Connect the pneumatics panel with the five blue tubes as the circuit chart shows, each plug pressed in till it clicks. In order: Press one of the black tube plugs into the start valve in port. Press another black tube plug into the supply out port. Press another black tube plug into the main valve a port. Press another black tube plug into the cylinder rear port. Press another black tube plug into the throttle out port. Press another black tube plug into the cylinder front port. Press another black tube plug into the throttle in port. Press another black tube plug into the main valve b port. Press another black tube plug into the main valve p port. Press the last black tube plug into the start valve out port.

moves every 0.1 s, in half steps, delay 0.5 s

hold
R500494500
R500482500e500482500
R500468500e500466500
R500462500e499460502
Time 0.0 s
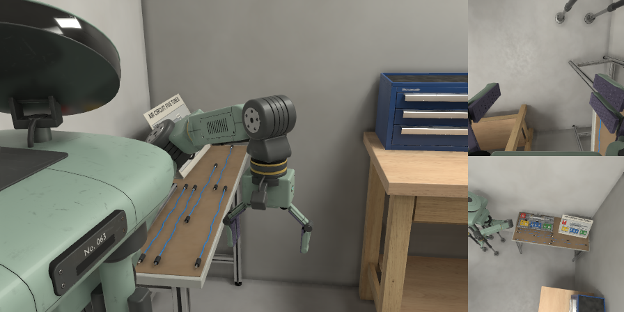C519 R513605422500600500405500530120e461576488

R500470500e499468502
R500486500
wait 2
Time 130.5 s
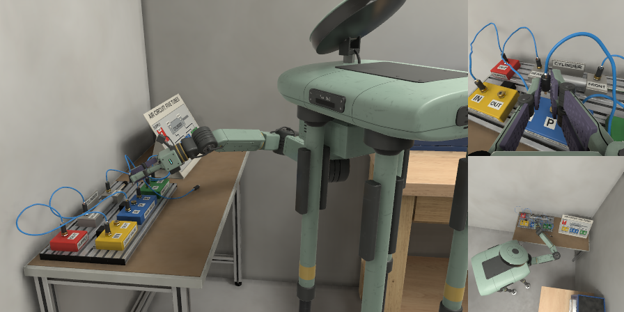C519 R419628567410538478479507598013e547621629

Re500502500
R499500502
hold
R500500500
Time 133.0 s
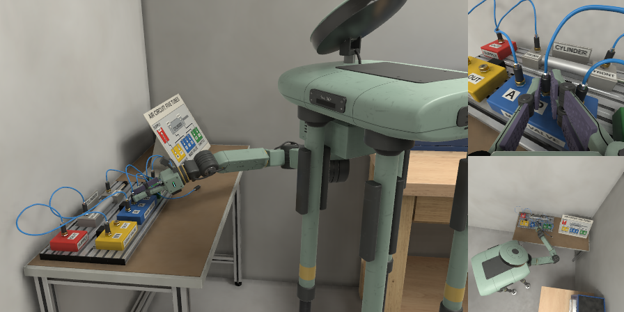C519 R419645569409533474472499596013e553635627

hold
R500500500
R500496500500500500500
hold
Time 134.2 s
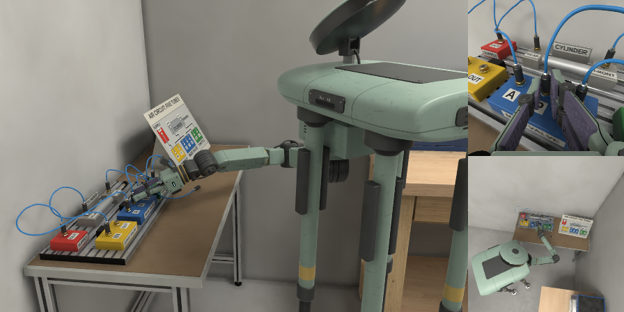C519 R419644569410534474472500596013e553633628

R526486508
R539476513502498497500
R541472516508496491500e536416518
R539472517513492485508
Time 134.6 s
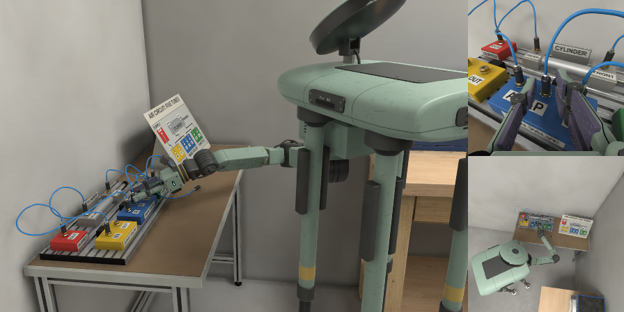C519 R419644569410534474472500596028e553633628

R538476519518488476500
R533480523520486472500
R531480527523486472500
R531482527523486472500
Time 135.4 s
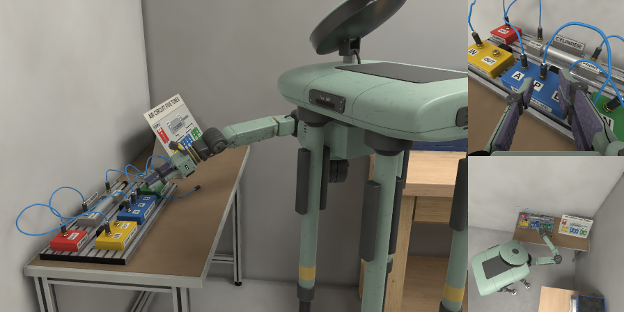C519 R432636575419552473464493593036e563600631

R528492536521486471500
R528494539521486471500e473486494
R527496538521486471500e469500498
R526498540524486470500e463506500
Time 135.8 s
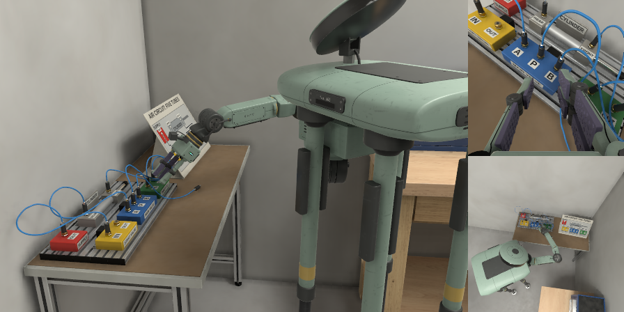C519 R439632581434571476452486587036e564585628

R524500543524486470500e462506499
R522500542523488472500e463492493
R523502545523488472500e462498494
R523502545524488470500e460500493
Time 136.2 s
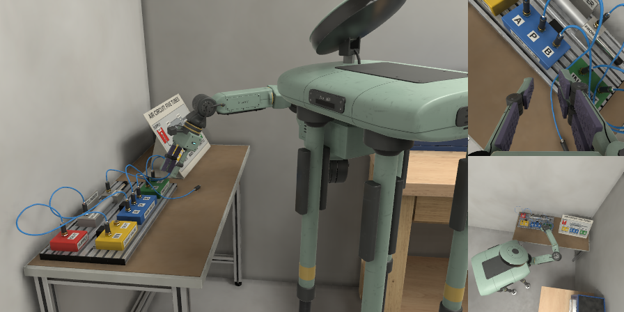C519 R445630589454587483440484578036e560579626

R519506543524488470500e460492489
R518508545524486470500
R517512547524486470500
R515516543523488472500
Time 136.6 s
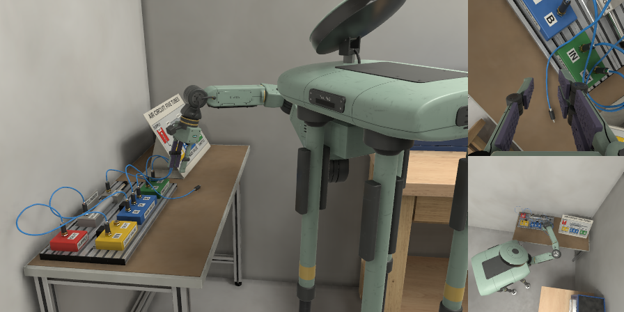C519 R450629598474596494429485569036e553579625

R512522539523486472500
R510526531520488477500
R505530519513492485500
R503526511508496491500
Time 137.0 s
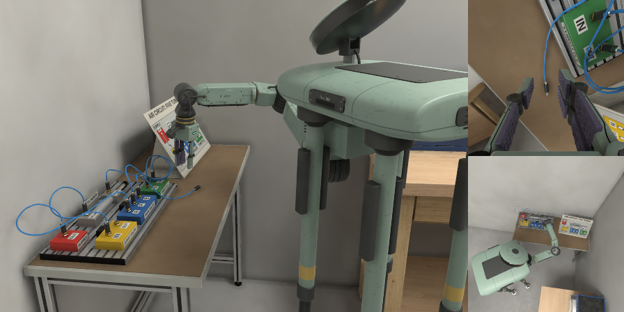C519 R455630608495599510420491559036e545577623

hold
hold
R500500500502500501500
R500500500
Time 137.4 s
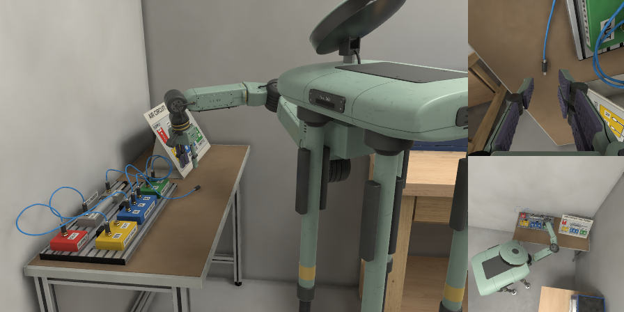C519 R458634616513596526413499550036e538575620

hold
R504510505500500500490
R511528513
R516546521
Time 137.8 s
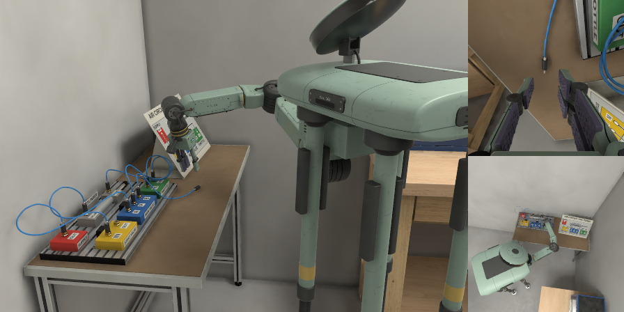C519 R458637617517594529412501548036e536576619

R516560521
R512562516500502500500
R507554508
R502544501
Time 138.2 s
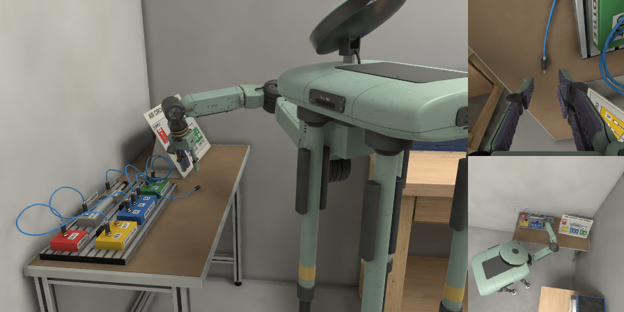C519 R458638618516594530412500548035e536576619

R500532500
R500522500
R500516500
R500508500
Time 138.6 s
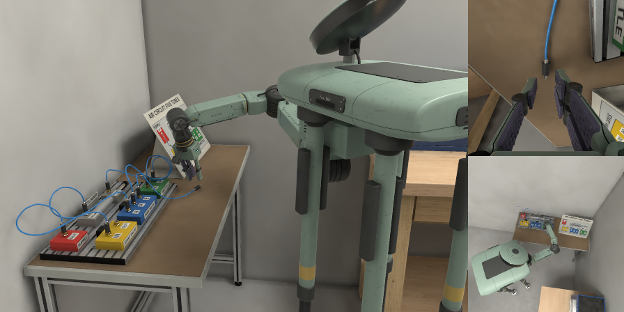C519 R461650622517594530413500549026e539581622

R500504500
hold
R500504500500500500474
hold
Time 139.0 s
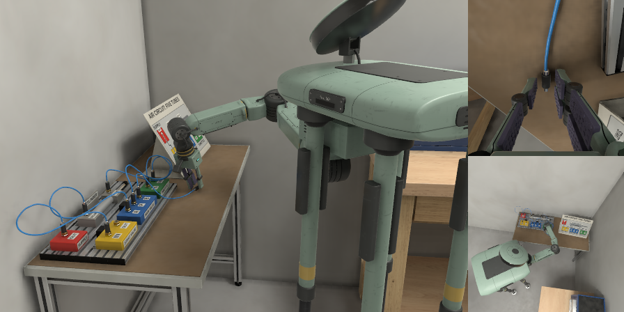C519 R462658622517594530413500549026e538585623

hold
hold
hold
hold
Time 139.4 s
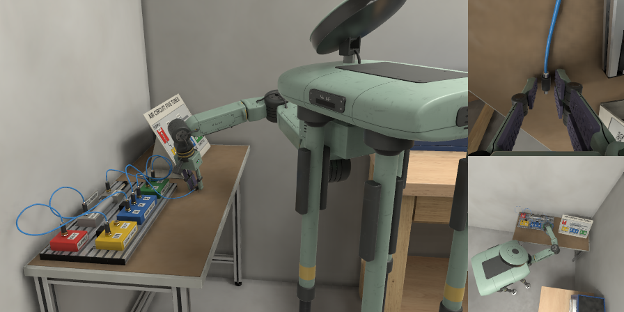C519 R461658622517594530413500549026e538585624

hold
hold
hold
hold
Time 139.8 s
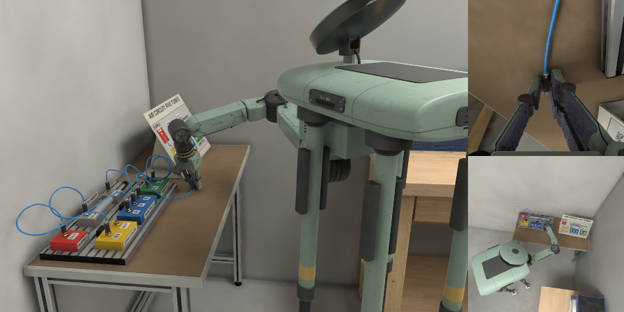C519 R461658622516594530413499549013e538585624

R502484497
R501462489497500501500
R496442475490504510500
R491436458482508520500
R489440446477510524500
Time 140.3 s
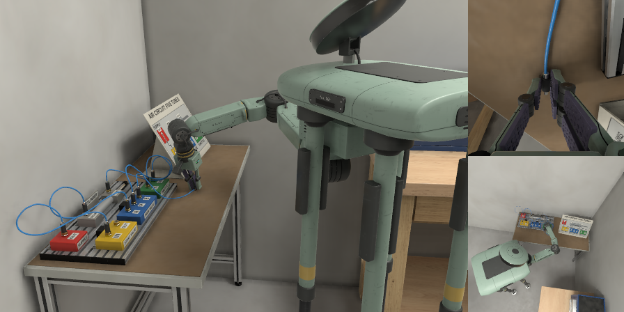C519 R461658622516594530413499549013e538585624

R487448438476510526500
R485456434475510525500
R484462431475510525500
R481468427475510525500
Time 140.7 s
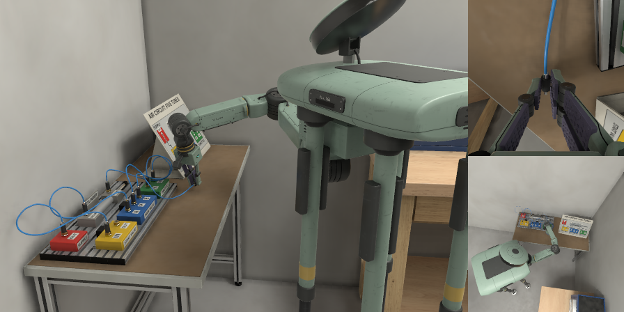C519 R461651619514595527413498550013e540582623

R482472426476510526500
R481474425476512526500
R478476425476512526500
R476480424475510525500
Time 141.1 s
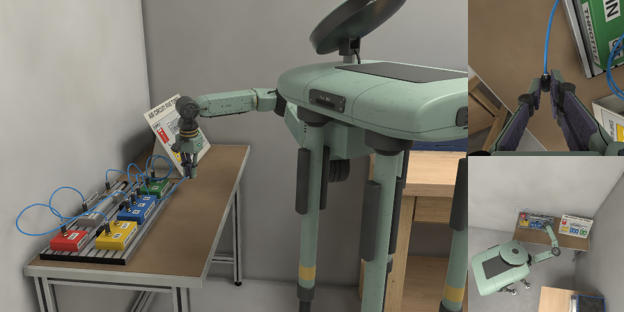C519 R459640606497599510418492557013e547581625

R476484424474508526500
R473486425475510527500
R470486428476510526500
R466490426476510526500
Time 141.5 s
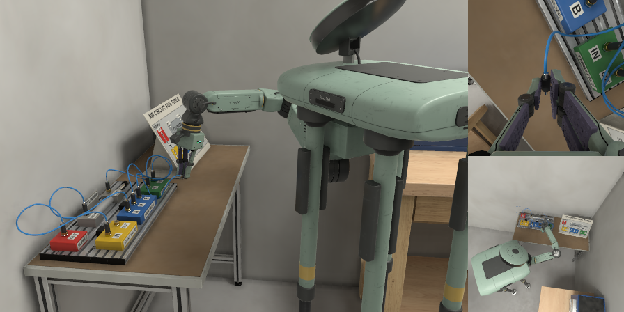C519 R455633590479597493425488565013e552584626

R463492428476510526500
R458494432476510526500
R453498432475510527500
R449502439475510527500e471548502
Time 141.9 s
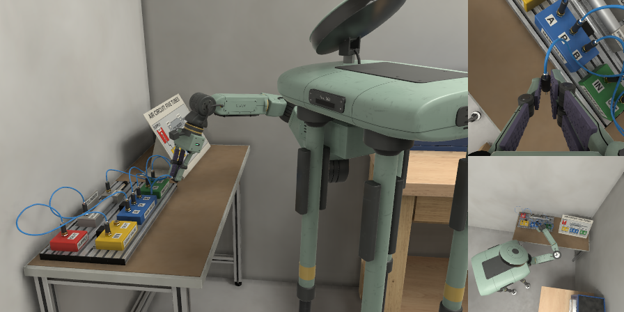C519 R450629574460589479433487573013e553590628

R444504441476510526500
R438508447478510527500
R435512449478510527500
R435518456476510526500
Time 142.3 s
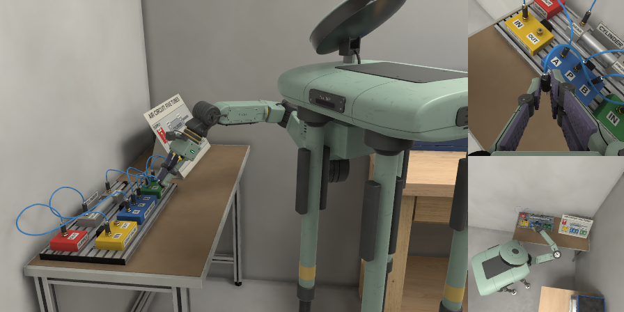C519 R442627558443575468441489580013e550595629

R435526461476510526500
R443534470485508519500
R458536481491506511500
R475534488
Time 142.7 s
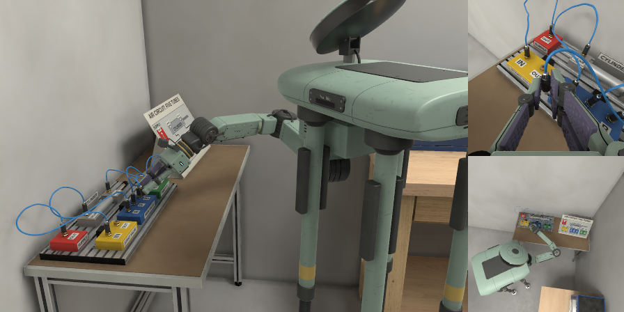C519 R430628545427556461449493586013e542605628

R487530495
R497518498
hold
hold
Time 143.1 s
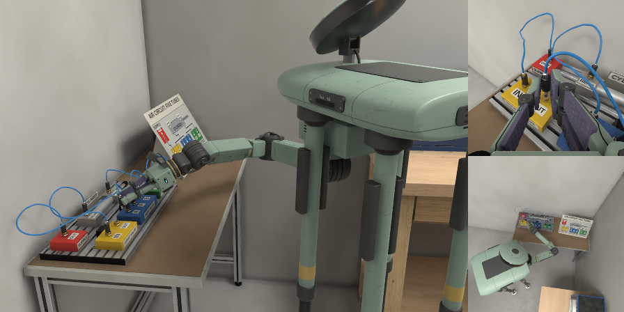C519 R417633536417537458455500589013e532626624

hold
R499506502
R499512502
R499516502
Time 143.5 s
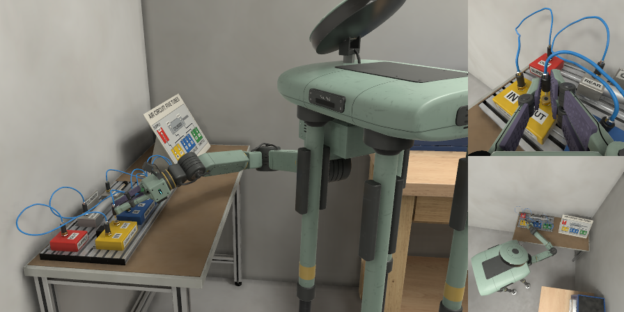C519 R413638534416534459456500590013e529634621

R500516500
R500514500e503506499
R500512500e502502501
hold
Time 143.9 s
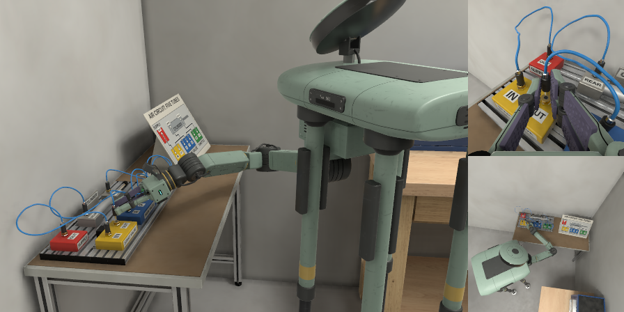C519 R413639535416535459456500590013e530634621

hold
hold
hold
R497514501
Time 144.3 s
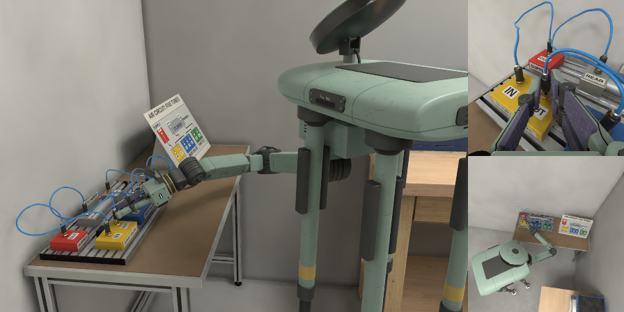C519 R413642535416534459456500590013e530636620

R497522501502500497500
R497528501
R497534501503502495500
R497532501502502492500
hold
R497514501501500494500
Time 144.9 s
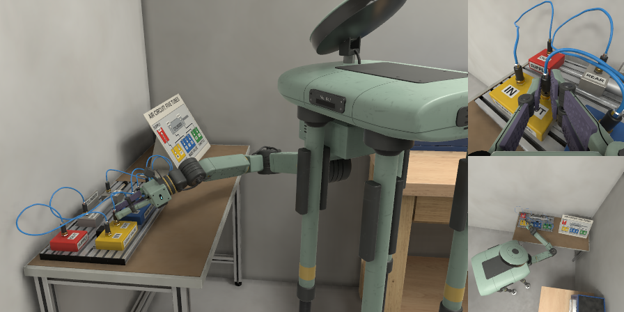C519 R413643535416534458456500590013e531637620

R497506501502500497500
R497504501
hold
hold
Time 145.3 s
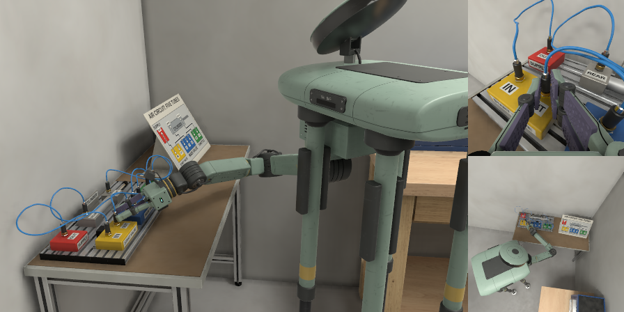C519 R413644535415533459456499590013e531639620

hold
R499500502
R499496502
R499494502500500500500
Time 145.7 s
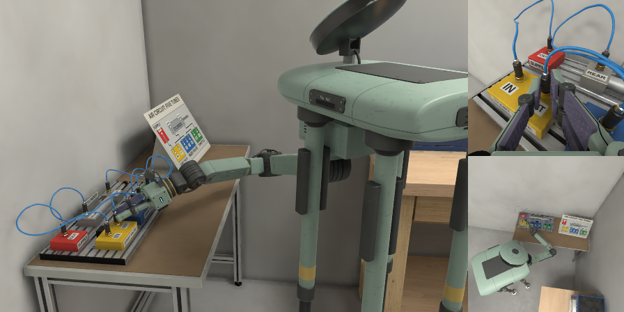C519 R413644535415534458456500590013e531639620

hold
hold
R499496502499502502515
hold
hold
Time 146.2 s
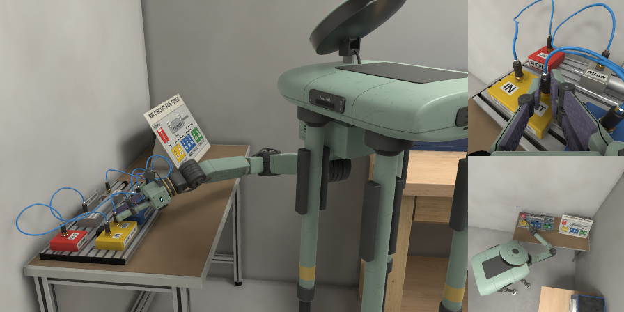C519 R413644535416535459456500590013e531638620

hold
hold
R501500498
R508496502
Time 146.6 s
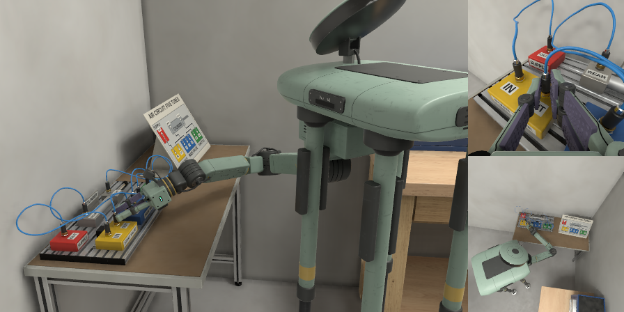C519 R413644535416535459456501590013e531638620

R520490509e520484514
R536480518501500498500e532474520
R548470525502502497500e542470524
R554460531502508492540e542462524
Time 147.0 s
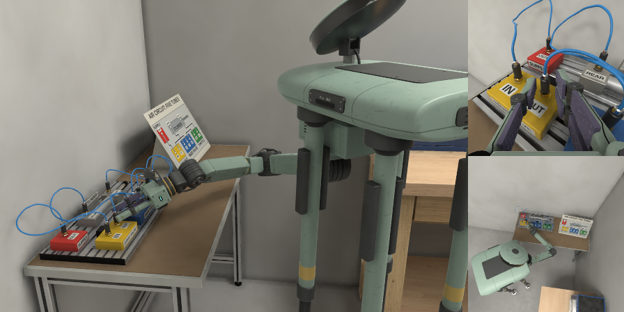C519 R413644535415534459456500590028e531638620

R558452535503514486540e534446521
R558446540505518482540e531430522
R555446545506520481538e529418519
R550448549506520481500e529418514
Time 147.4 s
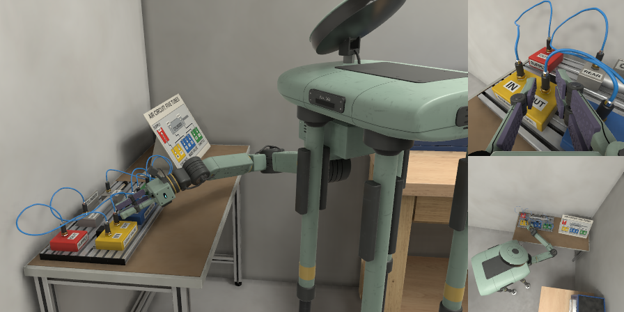C519 R417641537415534459457500590028e535636622

R547446554506520481500e533418512
R543452554505520482500
R535458552504518484500
R525470542503512486500
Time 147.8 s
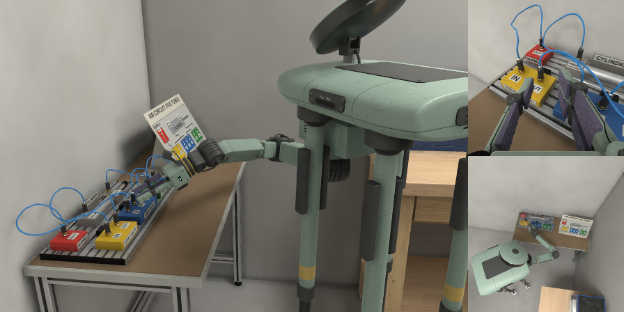C519 R430631545415543468465501594040e543625628

R514480531501510489500
R507488520
R504494509501502498500
hold
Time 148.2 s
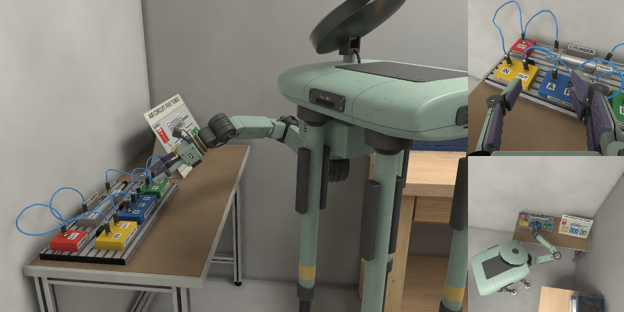C519 R440620556418555483480501598070e550609630

hold
hold
hold
hold
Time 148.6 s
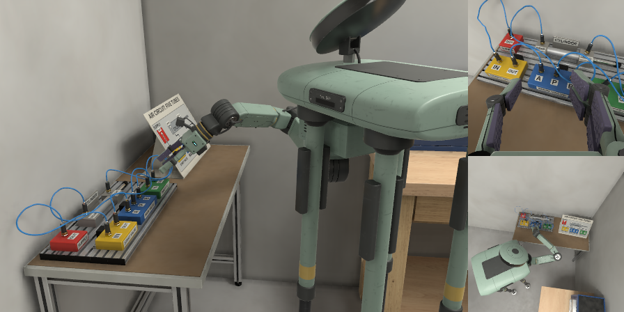C519 R444615563421561490487501599070e554602630

hold
hold
hold
hold
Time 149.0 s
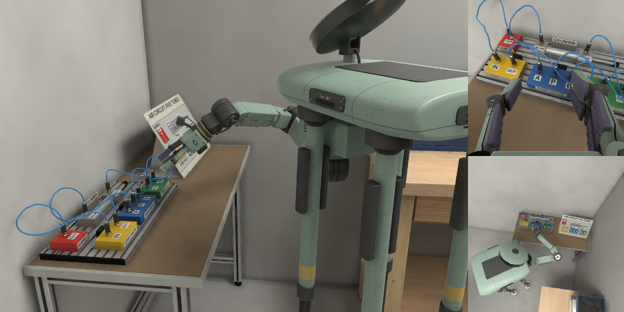C519 R444615564422561490488500599070e555601630

hold
hold
hold
hold
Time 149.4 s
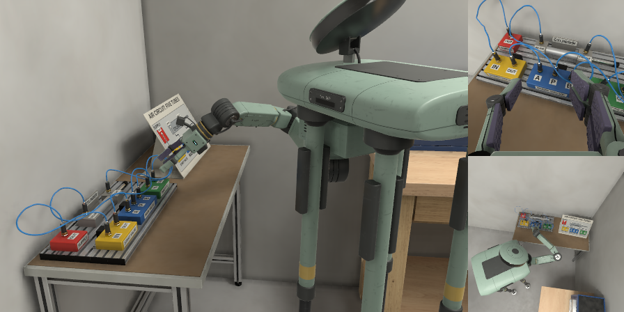C519 R444615564422561490488500599070e554601630

done
